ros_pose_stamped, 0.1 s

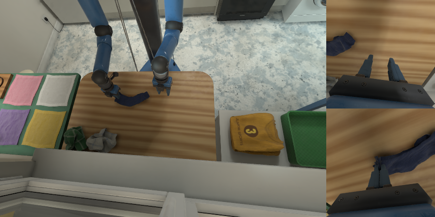R 463 -156 185, 4 0 -100, 16 99 0, 6. L 461 162 260, 13 -2 -99, 17 99 0, 44. Base. Camera 812 276 1028, -31 -14 -94, -8 99 -12
right_pose: {position: {x: 0.4628, y: -0.1557, z: 0.1848}, orientation: {x: 0.080, y: 0.997, z: 0.000, w: 0.020}}
right_gripper: {position: 0.0056}
left_pose: {position: {x: 0.4605, y: 0.1615, z: 0.2600}, orientation: {x: 0.085, y: 0.994, z: -0.005, w: 0.068}}
left_gripper: {position: 0.0436}
base: {forward: 0.0000, left: 0.0000, turn_left: 0.000}

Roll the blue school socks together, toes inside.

right_pose: {position: {x: 0.4653, y: -0.1568, z: 0.2095}, orientation: {x: 0.075, y: 0.996, z: -0.002, w: 0.038}}
right_gripper: {position: 0.0029}
left_pose: {position: {x: 0.4605, y: 0.1615, z: 0.2598}, orientation: {x: 0.085, y: 0.994, z: -0.005, w: 0.068}}
base: {forward: 0.0001, left: 0.0002, turn_left: 0.000}
